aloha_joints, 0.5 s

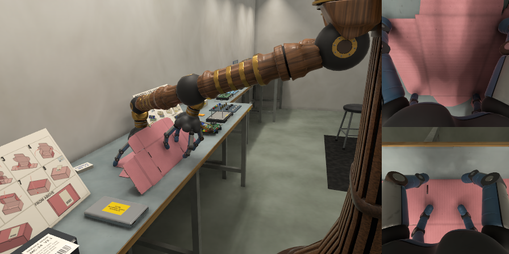R joints 25 74 -101 102 51 -79 35, 703 18 874, 36 2 -93, 62 74 26, 112, tips 0 -66 179, 65 0 179, 1 65 179, -65 -1 179. L joints 7 73 -93 37 82 -75 80, 875 86 799, 1 1 -100, -67 -75 -1, 195, tips 0 137 158, 139 0 161, 0 -138 162, -138 1 161. Torso joints 352. Base. Camera 98 1080 1362, 44 -85 -31, -89 -45 -4
[0.126, 1.278, -1.626, 0.643, 1.423, -1.303, 1.388, 1.00, 0.000, 0.137, 0.158, 0.139, 0.000, 0.161, 0.000, -0.138, 0.162, -0.138, 0.001, 0.161, 0.429, 1.296, -1.755, 1.777, 0.895, -1.375, 0.609, 0.57, 0.000, -0.066, 0.179, 0.065, 0.000, 0.179, 0.001, 0.065, 0.179, -0.065, -0.001, 0.179, 0.352, 0.000, 0.000, 0.000]

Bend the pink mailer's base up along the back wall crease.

[0.112, 1.264, -1.620, 0.608, 1.432, -1.291, 1.364, 1.00, 0.000, 0.135, 0.160, 0.134, -0.001, 0.164, 0.001, -0.137, 0.162, -0.133, 0.001, 0.164, 0.429, 1.296, -1.754, 1.772, 0.898, -1.374, 0.606, 0.59, 0.000, -0.065, 0.179, 0.066, 0.000, 0.179, -0.001, 0.070, 0.179, -0.071, 0.001, 0.179, 0.351, 0.000, 0.000, 0.000]
